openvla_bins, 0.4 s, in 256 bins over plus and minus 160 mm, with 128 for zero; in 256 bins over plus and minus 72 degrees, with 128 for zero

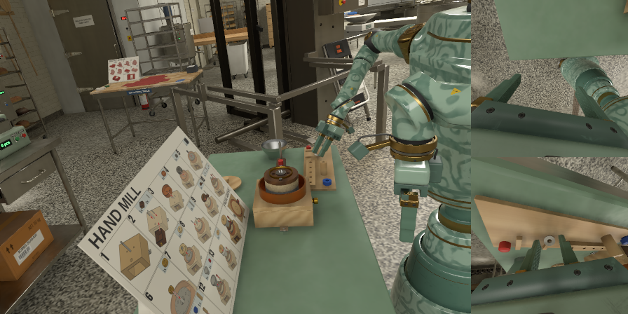R 335 -20 1311, -42 89 16, 35 33 -88, 36. L 307 104 586, 14 90 41, 40 -43 81, 108. Base. Camera 598, -14 -90 -41

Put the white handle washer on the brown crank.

128 128 128 128 128 128 32 128 128 128 128 128 128 251 128 128 128
